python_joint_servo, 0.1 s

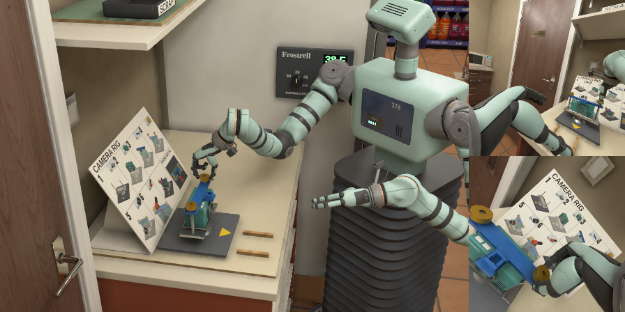R joints 56 9 0 83 36 -145 105, 601 -235 166, 0 -1 -100, 66 -76 0, 16, tips 12 19 105, 12 60 105, 6 36 62. L joints 12 31 -16 135 45 -56 85, 434 88 183, 26 -86 -45, -95 -16 -25, 81, tips 13 10 103, 18 -89 104, 3 -89 105. Torso joints 280. Base. Camera 1340 871 952, -54 -70 -48, -79 61 -1
right.servo_j([0.985, 0.149, 0.006, 1.456, 0.631, -2.532, 1.834])
right.gripper.move(0.016)
right.move_thumb(0.012, 0.019, 0.105)
right.move_index(0.012, 0.060, 0.105)
right.move_middle(0.006, 0.036, 0.062)
left.servo_j([0.206, 0.550, -0.274, 2.363, 0.788, -0.972, 1.477])
left.gripper.move(0.081)
left.move_thumb(0.013, 0.010, 0.103)
left.move_index(0.018, -0.089, 0.104)
left.move_middle(0.003, -0.089, 0.105)
torso.move(0.280)
base.move(0.000, 0.000, 0.000)

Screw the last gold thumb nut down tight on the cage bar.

right.servo_j([0.985, 0.150, 0.006, 1.456, 0.631, -2.531, 1.834])
right.gripper.move(0.000)
right.move_thumb(0.013, 0.026, 0.103)
right.move_index(0.014, 0.052, 0.103)
right.move_middle(0.006, 0.036, 0.060)
